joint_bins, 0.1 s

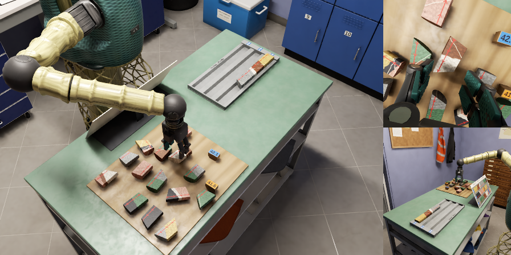R joints 127 59 45 101 -73 -75 -54, 731 -429 105, 0 1 -100, 100 -5 0, 59. Torso joints 609. Base. Camera 1223 -1081 1210, -35 54 -77, 84 54 0

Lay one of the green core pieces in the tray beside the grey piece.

129 134 126 123 126 127 117 135 128 128 128 128
